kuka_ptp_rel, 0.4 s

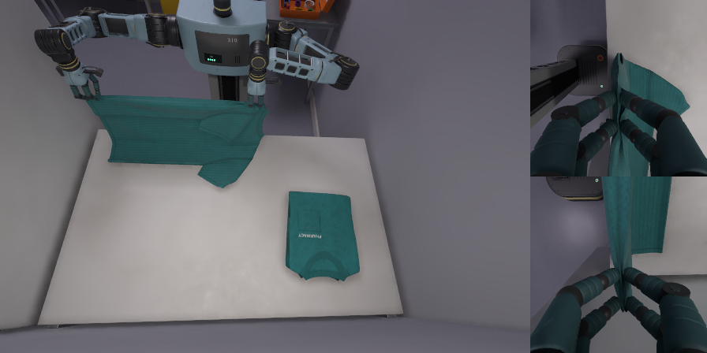R joints -60 68 85 121 92 -115 10, 284 -484 266, 0 0 -100, 100 0 0, 1, tips 18 -5 131, 19 12 132, -19 14 131, -19 -4 131. L joints 96 49 -74 139 -72 100 92, 286 126 266, 0 0 -100, 100 0 0, 0, tips 18 7 132, 19 -10 132, -19 -8 132, -19 9 132. Torso joints 709. Base. Camera 984 83 1056, -43 9 -90, 2 100 9

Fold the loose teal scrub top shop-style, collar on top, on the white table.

R: PTP_REL {A1 -0.02, A2 0.07, A3 -0.04, A4 -0.06, A5 -0.01, A6 0.04, A7 0.02}
R: GRIP(0.0)
L: PTP_REL {A1 -0.02, A2 -0.01, A3 -0.03, A4 -0.07, A5 -0.04, A6 0.00, A7 -0.07}
L: GRIP(0.0)
